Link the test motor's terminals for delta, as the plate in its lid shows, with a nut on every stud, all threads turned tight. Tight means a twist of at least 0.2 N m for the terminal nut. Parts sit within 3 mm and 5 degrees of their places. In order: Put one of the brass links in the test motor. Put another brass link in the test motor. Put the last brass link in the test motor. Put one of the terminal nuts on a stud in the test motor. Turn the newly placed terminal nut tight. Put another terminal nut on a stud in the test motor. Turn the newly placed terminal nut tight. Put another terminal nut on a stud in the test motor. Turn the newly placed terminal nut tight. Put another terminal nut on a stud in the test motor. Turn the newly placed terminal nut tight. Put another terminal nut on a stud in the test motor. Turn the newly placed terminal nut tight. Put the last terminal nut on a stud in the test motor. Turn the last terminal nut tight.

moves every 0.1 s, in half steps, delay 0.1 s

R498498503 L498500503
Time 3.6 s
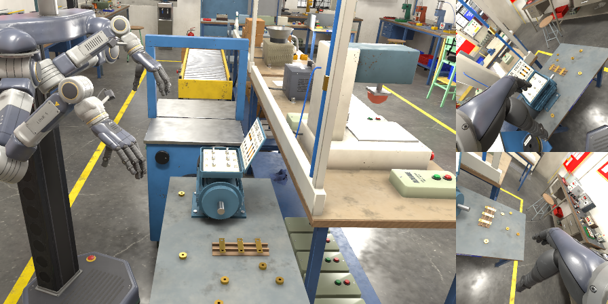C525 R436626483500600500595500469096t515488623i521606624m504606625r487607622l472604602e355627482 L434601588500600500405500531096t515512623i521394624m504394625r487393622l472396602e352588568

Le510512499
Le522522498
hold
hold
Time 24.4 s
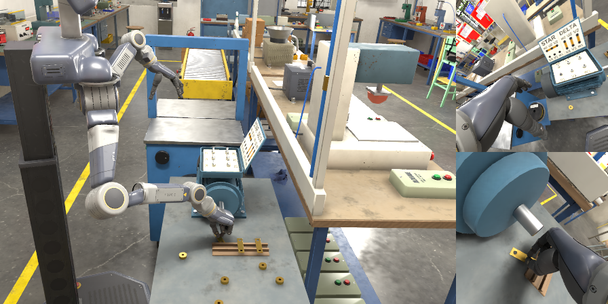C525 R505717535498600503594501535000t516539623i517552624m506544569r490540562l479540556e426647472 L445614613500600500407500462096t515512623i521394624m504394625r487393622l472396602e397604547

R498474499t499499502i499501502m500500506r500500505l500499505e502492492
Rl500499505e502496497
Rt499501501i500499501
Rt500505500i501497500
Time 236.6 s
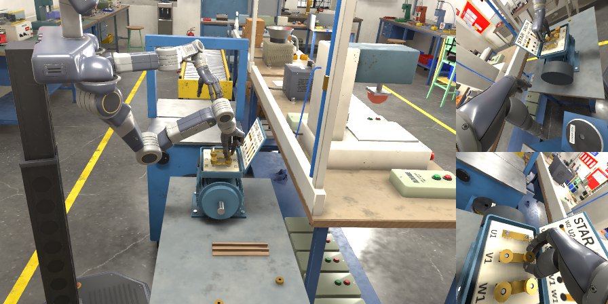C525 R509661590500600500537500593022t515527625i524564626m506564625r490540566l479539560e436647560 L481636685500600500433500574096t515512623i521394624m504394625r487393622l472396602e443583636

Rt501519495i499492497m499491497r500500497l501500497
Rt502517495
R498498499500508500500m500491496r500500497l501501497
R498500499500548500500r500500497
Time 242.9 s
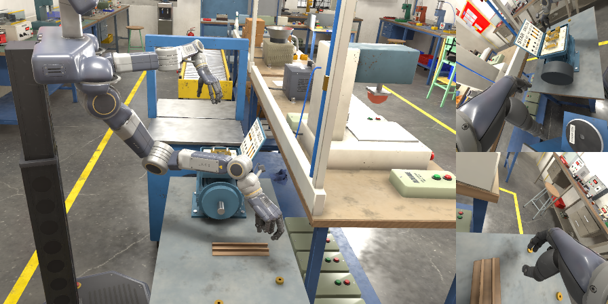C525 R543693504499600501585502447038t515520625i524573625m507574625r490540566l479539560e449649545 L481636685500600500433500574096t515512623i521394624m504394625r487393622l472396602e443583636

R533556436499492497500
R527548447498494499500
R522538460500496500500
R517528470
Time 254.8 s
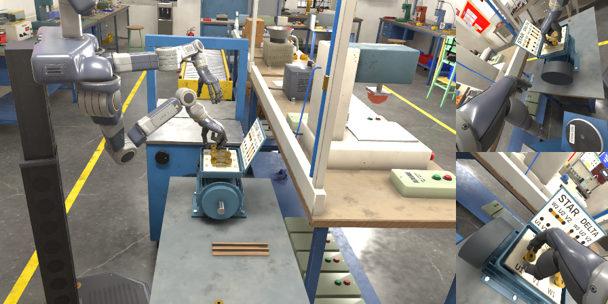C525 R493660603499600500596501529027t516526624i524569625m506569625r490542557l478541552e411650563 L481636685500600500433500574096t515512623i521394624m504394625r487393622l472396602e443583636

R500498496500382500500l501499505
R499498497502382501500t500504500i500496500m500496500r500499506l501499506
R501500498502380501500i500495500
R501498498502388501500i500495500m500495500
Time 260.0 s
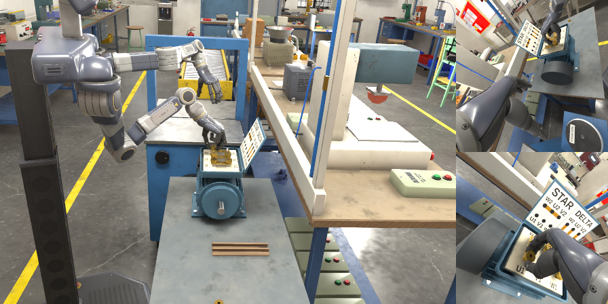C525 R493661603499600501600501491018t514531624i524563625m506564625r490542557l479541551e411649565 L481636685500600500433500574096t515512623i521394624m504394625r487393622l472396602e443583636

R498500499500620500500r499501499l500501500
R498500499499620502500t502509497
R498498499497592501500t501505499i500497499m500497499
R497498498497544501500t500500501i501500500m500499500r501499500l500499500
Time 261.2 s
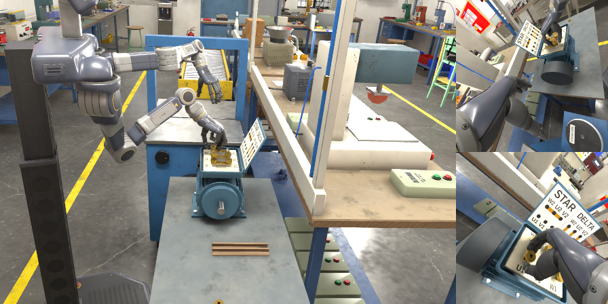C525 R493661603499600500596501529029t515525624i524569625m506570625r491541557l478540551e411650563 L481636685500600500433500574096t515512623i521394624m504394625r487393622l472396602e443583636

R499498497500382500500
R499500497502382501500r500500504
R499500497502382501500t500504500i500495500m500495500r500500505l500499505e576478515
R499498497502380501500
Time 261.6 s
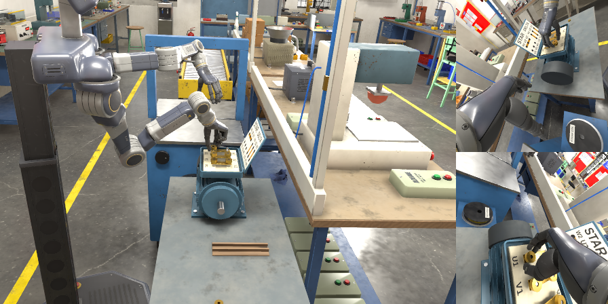C525 R493661603500600499548501588029t515525624i524569625m506569625r490540562l479540556e420651561 L481636685500600500433500574096t515512623i521394624m504394625r487393622l472396602e443583636

R499496497502406501500i500495500m500495500
R500498496502456501500t500499500i499500500m500499500
R497498496501488503500t501505499i499498499m500497499l500501499
Rt501513496i499494498m500494497r500500497l501500497
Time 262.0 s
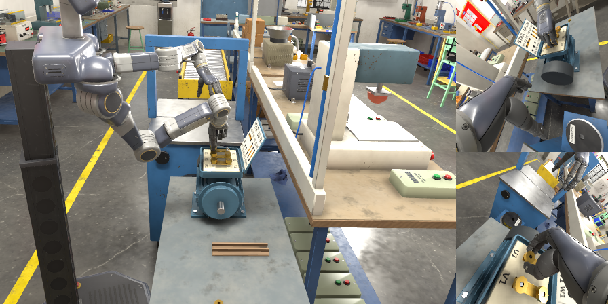C525 R494661603500600500496500600023t515527624i524565625m506565626r490540566l478539560e433646563 L481636685500600500433500574096t515512623i521394624m504394625r487393622l472396602e443583636

Rt501516496i499493498m499493497l501501497
R498500499500528500500m499492497r500500497
R498500499498576499500i499494498r500500497l501501497e443520496
R498500499498608499500t501515496i499493499m500491497
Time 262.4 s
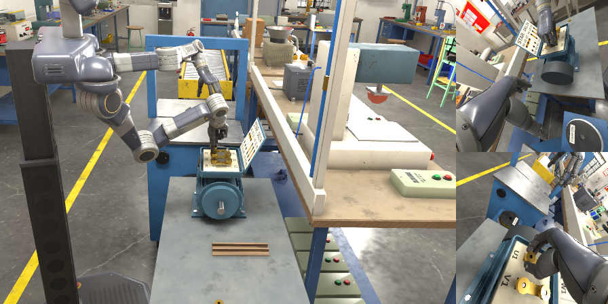C525 R493661603499600499512501599018t515530624i523563625m506564625r490540563l479540557e432647563 L481636685500600500433500574096t515512623i521394624m504394625r487393622l472396602e443583636

R498500499500616500500t502518494i499492498m500490496r500500497l500500498
R499500497500618500500t502520494i499491498m500489496r500500497l500500498e434512495
R499500497500618500500t503519494l500500498
R497500496500618500500t502517495i499493498m500490496r500501497l500501498
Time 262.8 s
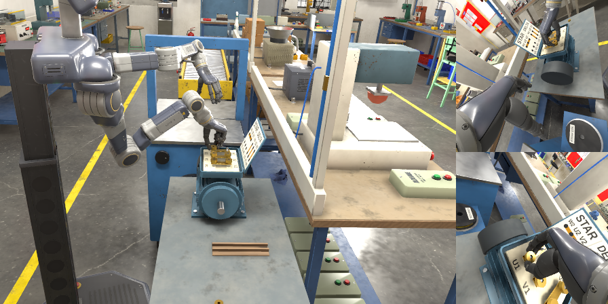C525 R493661603499600500584501555018t514530624i524562625m506564625r490540559l479540554e416651561 L481636685500600500433500574096t515512623i521394624m504394625r487393622l472396602e443583636

R497500496498620499500t502514496i499494498m500492497l500501498
R497500496498620499500t502511497i499495498m499493497
R497500496499620502500t501509498m499494498r500501499l500501499
R497500496499620502500t501508498i499496499
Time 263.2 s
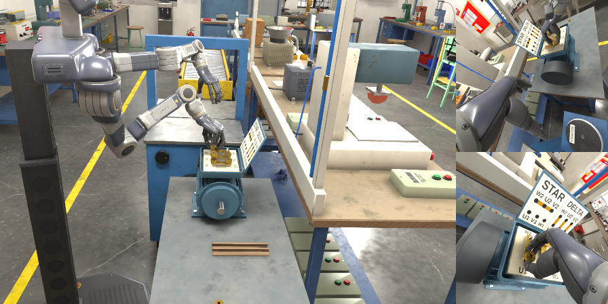C525 R493661604500600501595501469018t515531624i524563625m506565625r490541557l478541551e410646568 L481636685500600500433500574096t515512623i521394624m504394625r487393622l472396602e443583636

R497500496499620502500i499495499m500493498r499501499
R497500496498592499500t500505499i499497500m500496499e546430549
R497500496498542499500t499500500i500499500m499500500r500499500
R497500496502484501500t500499500i500502500m500502500
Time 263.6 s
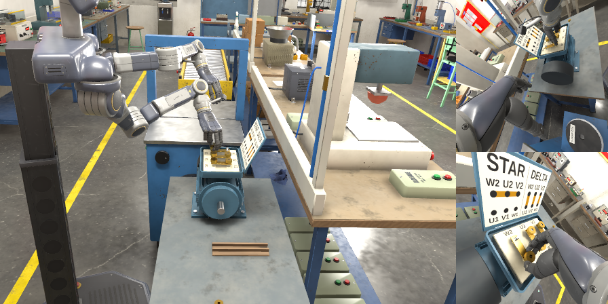C525 R494661604501600500549500413019t515530624i524563625m506565626r490542556l478542551e418631581 L481636685500600500433500574096t515512623i521394624m504394625r487393622l472396602e443583636

R496500495501428503500t500498500i500503500m500503500
R496500495500394500500t500497500i500504500m500504500
R497498496500382500500
R499498497500382500500i500501499e478556444
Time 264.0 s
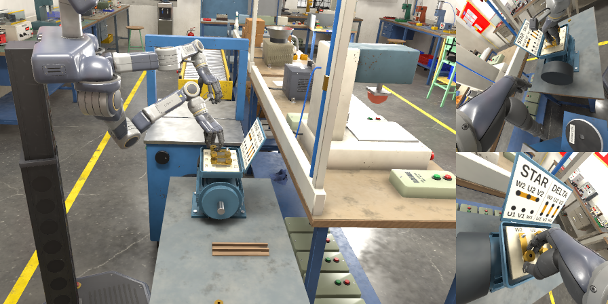C525 R493661603499600500593501463027t515526624i524568626m506569626r490541556l478542551e411643571 L481636685500600500433500574096t515512623i521394624m504394625r487393622l472396602e443583636

R501498498500382500500
R501498498500382500500t500499500i500501500r500500502l500499501
R500498496502382501500t500498500r500500505l501497503
R500500496502382501500r500499505l500498504
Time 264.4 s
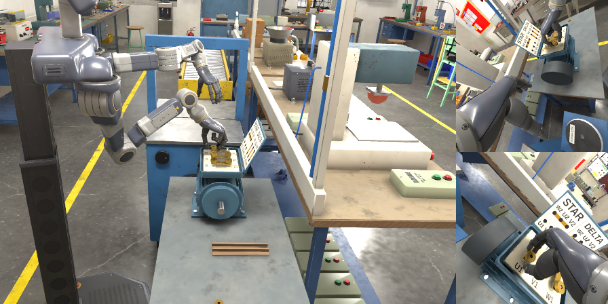C525 R493661603499600499592501539028t515526624i524569625m506570626r490541557l478541552e411650564 L481636685500600500433500574096t515512623i521394624m504394625r487393622l472396602e443583636

R500500496502380501500
R499500497502380501500t500504500i499495500m500494499r500500506l500500506e575478514
R499500497502380501500
R499498497502408501500t500504500i500495500
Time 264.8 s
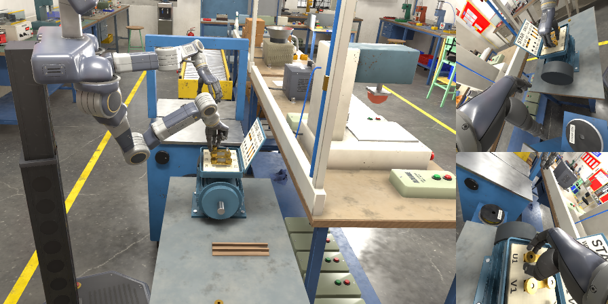C525 R493661603500600499527501596025t515526624i524567625m506567625r490540564l478539558e424649563 L481636685500600500433500574096t515512623i521394624m504394625r487393622l472396602e443583636

R500498496502456501500t500499500i500499500m501500500r500500501
R497498496t501509498i499497499m500497499r500500498l501500499
Rt501518495i499492497m500493497r500500497l501500497
R497498498500500500500t502523493i498489497m499490496
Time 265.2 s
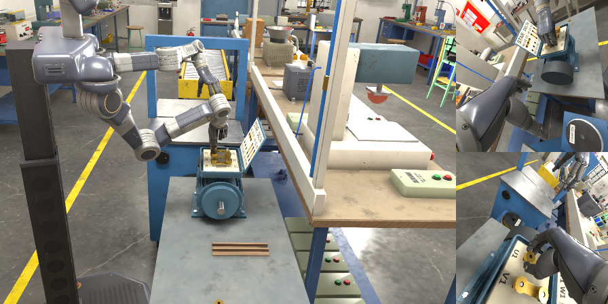C525 R494661603500600500496500600020t515529624i523564625m506564625r490540565l479539559e433645564 L481636685500600500433500574096t515512623i521394624m504394625r487393622l472396602e443583636

R498498499500526500500t503521493i499489497r500500497l501500497
R497498498499574502500t503522492i498488496m500489496r500500497e445520497
R497500498500608500500t503520493m500491496l500500498
R496500500498618499500t503518494i498489497m500491497r500500497l500500498
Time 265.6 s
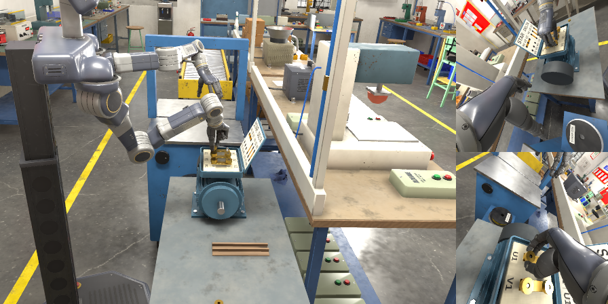C525 R494661603499600499532501595018t514530624i524563625m506563624r491540562l480539556e427648563 L481636685500600500433500574096t515512623i521394624m504394625r487393622l472396602e443583636

R497498498498618499500t503516495i499491497m500492497l500500498e430510498
R497500498500618500500t503515496m500493498r500500497l500501498
R498500499500620500500t503513497i499492498l500501498
R498500499498620499500t503512497m500494498r499501498l500501498
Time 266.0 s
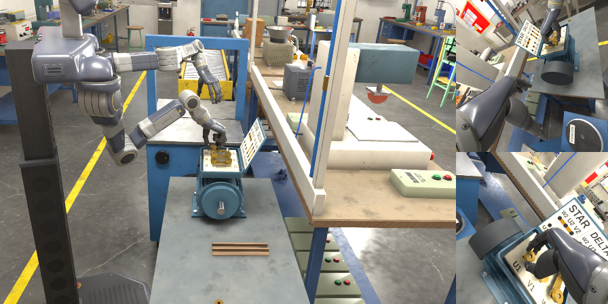C525 R493661603498600500594501535018t514530624i524564625m506563625r491540559l479540553e412651562 L481636685500600500433500574096t515512623i521394624m504394625r487393622l472396602e443583636

R496500500498620499500t503512497i499493498
R497500501498620499500t502510497i499494498m500495498l500501499
R498500499498620499500t502508498m500495499r500501499
R498500499500620500500l500501499
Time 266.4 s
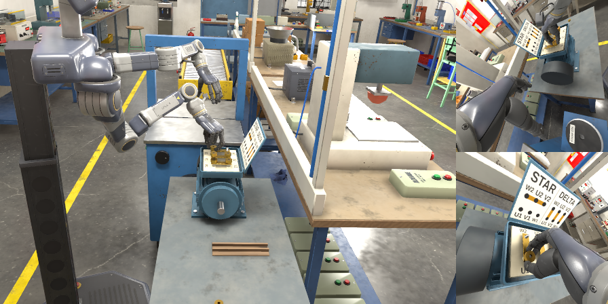C525 R493661603499600501586501449019t514530624i524564625m506564625r490541557l478541551e410642572 L481636685500600500433500574096t515512623i521394624m504394625r487393622l472396602e443583636

R498498499499592502500t501504499i499497499m500498499
R498498499497544501500t500501500i500500501m500500499r500499501l500499500
R497498496500484500500t500499500i500501500m500501500e489504499
R497498496502428501500t500497500i500502500m500502500
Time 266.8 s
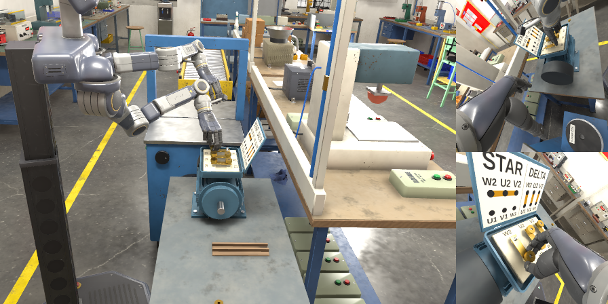C525 R494661604500600500550500414021t514529624i524565626m506565625r490541557l478541551e419630581 L481637685500600500433500574096t515512623i521394624m504394625r487393622l472396602e443583636

R497500496500394500500t500496500i500503499m500503500
R497500496500384500500i500503500m500503500
R499498497500382500500m500502500
R500498496500382500500r500500501l501500501
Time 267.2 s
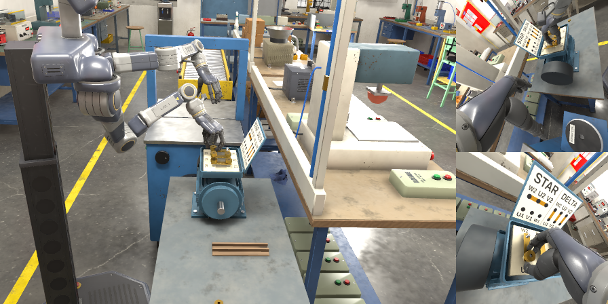C525 R493661604499600501596501474028t514525624i524569625m506568625r490540557l478541551e410642572 L481636685500600500433500574096t515512623i521394624m504394625r487393622l472396602e443583636

R500500496500382500500t501499500r500500502l500500503
R500500496500382500500r500501504l500499503e532518476
R500498496500382500500r500500504l501499506
R499498497502382501500r500499503l501499504
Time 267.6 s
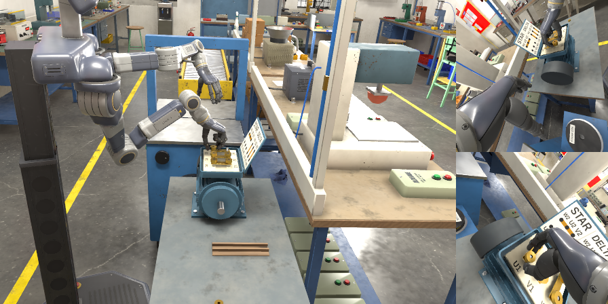C525 R493661603499600499581501558029t515525624i524569626m506569625r490541560l478540554e412650562 L481636685500600500433500574096t515512623i521394624m504394625r487393622l472396602e443583636

R499500497502380501500t500504500i499494500m500495500r500500505l501499504e579480514
R499500497502380501500
R500498496502408501500t500504500m500495500l500500502
R500498496501456503500t500502499i500498499m500500499
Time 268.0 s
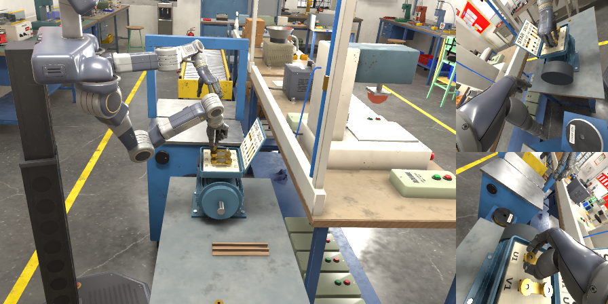C525 R494661603501600499508501600023t515527624i523564626m506565625r490540566l479539559e428647564 L481636685500600500433500574096t515512623i521394624m504394625r487393622l472396602e443583636

R497498496501488503500t501510497i499494498m500496498r500500498l500501499
Rt501518495i499490497m500493497r500500497l501500497
Rt502522493i498488496m499490496l501500497
Rr500500497l501500497
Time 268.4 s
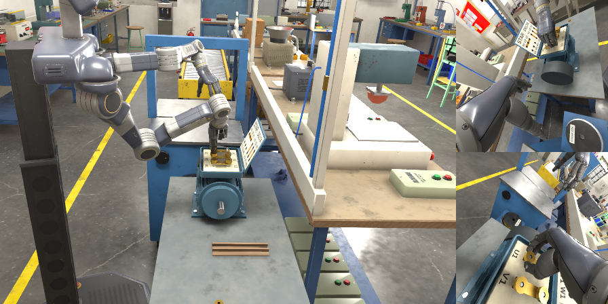C525 R494661603500600500496500600018t515530624i524563625m506564625r490540564l479539558e433645564 L481636685500600500433500574096t515512623i521394624m504394625r487393622l472396602e443583636

R497498498500508500500i498488496m500489496r500500497
R498498499498550499500l500500498
R498500499498594499500t503519494i499489497m500491497r500500497l500500498e429524495
R497500498500614500500t503517495i499490497m500492497l500500498
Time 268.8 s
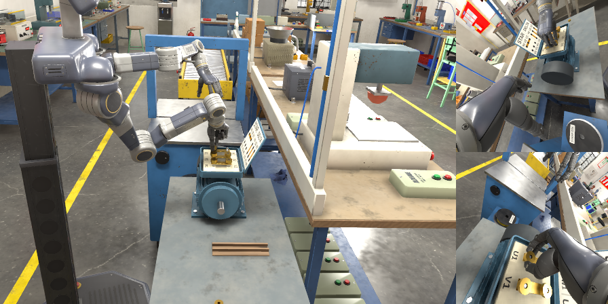C525 R494661603499600499522501598018t515530624i524562625m506563624r490540561l479539555e429647564 L481636685500600500433500574096t515512623i521394624m504394625r487393622l472396602e443583636

R497500498500618500500t502515496i499492498m500494498r500501497l500501498
R497500496500618500500t503512497i498493498m500494498l500501498e436504501
R497500498500618500500t503510497i498494498m500495498
R497500498498620499500t503508498i498495498m500496498r499501498l500501499
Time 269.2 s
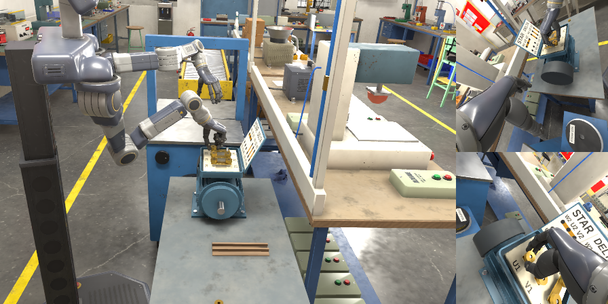C525 R493661603499600501589501545018t514530624i524563625m506564625r491541558l479540552e413651562 L481636685500600500433500574096t515512623i521394624m504394625r487393622l472396602e443583636

R497500498497620501500t502506499m500496499l500501499
R497500498497618501500t502507498i499494498m500495498r499501499
R497500498497618501500t502511497i498492498m500493498r500502499
R497500498498620499500i498491498
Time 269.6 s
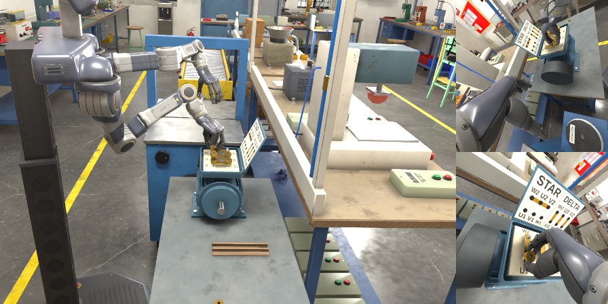C525 R493661603499600501591501459019t515530624i524564625m506564625r490542556l478541551e409643571 L481636685500600500433500574096t515512623i521394624m504394625r487393622l472396602e443583636

R498498499498612499500t501509497i499493498m500495498r500501500
R497498498499568502500t500503499i500498499m500498499r500499500
R497498498499516502500t500499500i500501500m500501500
R497498498502454501500t500498500i500503500m500502500e472526484
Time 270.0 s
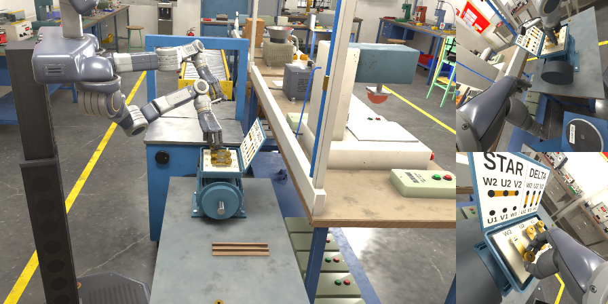C525 R494661603500600500549500413019t515530624i524564625m506565625r490543556l478541551e418630582 L481637685500600500433500574096t515512623i521394624m504394625r487393622l472396602e443583636

R497500496502406501500t500497500i500503500m500503500
R496500495500386500500t500496500i500503500m500503500
R497498496500382500500m500502500
R502498497500382500500t500499500i500502500r500500501l500500501
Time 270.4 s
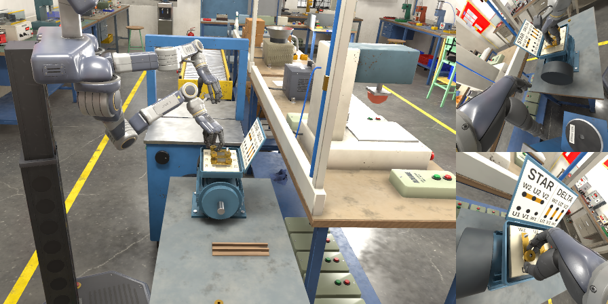C525 R493661604499600501593501463027t515526624i524568626m506568625r490542556l478541551e410640574 L481636685500600500433500574096t515512623i521394624m504394625r487393622l472396602e443583636

R502500497500382500500
R499500497500382500500r500499502e522526469
R497498496501382498500t500499501l500499501
R498498495502382501500i499500500r500499506l501498504
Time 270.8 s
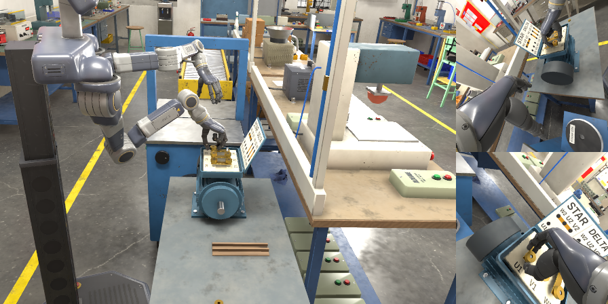C525 R493661603499600499587501549029t515525624i525569625m506569625r490542558l478541552e411650564 L481636685500600500433500574096t515512623i521394624m504394625r487393622l472396602e443583636

R500500496502380501500t500503500i499495500m500496500r500499508l501498507e574484511
R501500498502380501500t500505500m500495500
R499498497502388501500t500505500i500495500
R500498496502430501500t501506499i500497499m500498499
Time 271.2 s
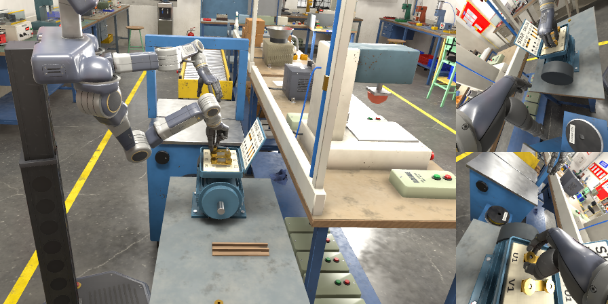C525 R493661603500600499517501599023t515528624i524565626m506565625r490540565l479539559e425648564 L481636685500600500433500574096t515512623i521394624m504394625r487393622l472396602e443583636

Rt501514496i499494498m500495498r500500498l500500498
R497498498499496502500t501522492i498491497m500491496r500500497
Rl501500497
R498498499500500500500t501520493i499490497m499490496r500500497l501501497
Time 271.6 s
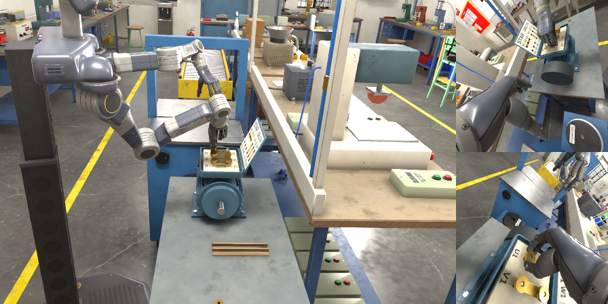C525 R494661603500600499496501600018t516531624i523564625m506564625r490540564l479539557e432645565 L481636685500600500433500574096t515512623i521394624m504394625r487393622l472396602e443583636

R498498499500508500500r500500497
R497498501500550500500t501519494l500501498e461512501
R497498501500594500500t500518494i499492497m500491497r500500497l500500498
R497498498500616500500t500517495i499493498m500492498l500500498
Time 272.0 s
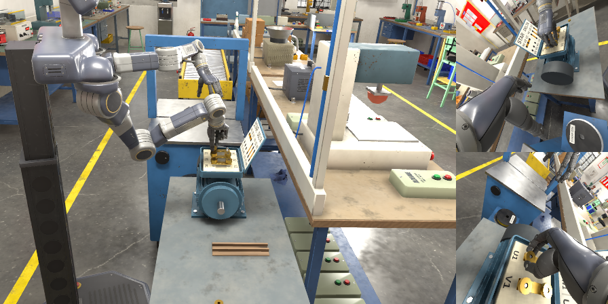C525 R493661603499600499521501598018t515530624i524563625m506564624r490540560l479540554e429646565 L481636685500600500433500574096t515512623i521394624m504394625r487393622l472396602e443583636

R498498499500620500500t501516495i499494498m500493497r500501497l500501498e423516491
R499500497498620499500t502514496i499495499l500501498
R499500497498620499500t503512497m500494498
R499498497498620499500i499495499m500493498r499501499l500501499
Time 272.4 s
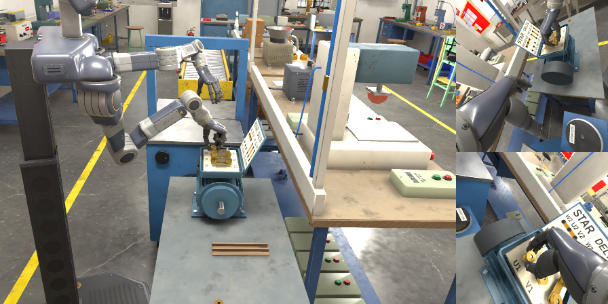C525 R493661603498600500589502545018t514531624i524563625m506565625r490541557l479541552e412650563 L481636685500600500433500574096t515512623i521394624m504394625r487393622l472396602e443583636

R499498497498620499500
R497500496498620499500t502511497r500501499
R497500498498618499500t501510497i499496499m500494498r500501499e519434565
R499500497500618500500t501509497m500495498
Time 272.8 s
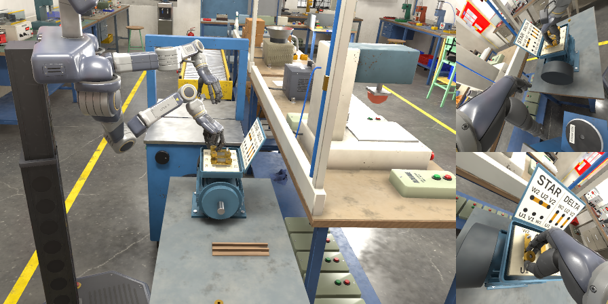C525 R493661603499600501591501458018t515531624i524564625m506565625r490542556l478542551e409643571 L481636685500600500433500574096t515512623i521394624m504394625r487393622l472396602e443583636

R497498496500610500500t500506498i499497499m500496499
R497498496498570499500t500502500i500499500m500499500
R497498496500516500500t500499500i500501500m500501500
R497498496502454501500t500498500i500502500m500502500
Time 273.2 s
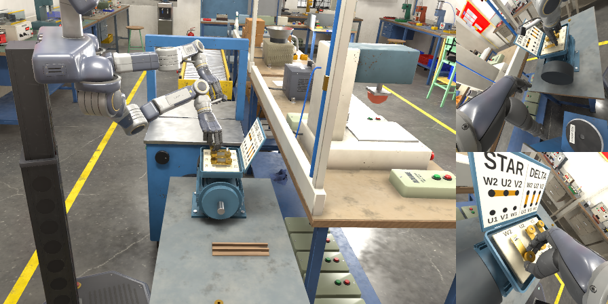C525 R494661604500600500549500413020t515529624i524564625m507566625r490542556l478542551e417629582 L481637685500600500433500574096t515512623i521394624m504394625r487393622l472396602e443583636

R496500495502406501500t500497500i500503500m500503500e452560459
R496500495500386500500t500497500i500504500m500504500
R499498497500382500500m500502500
R501498498500382500500
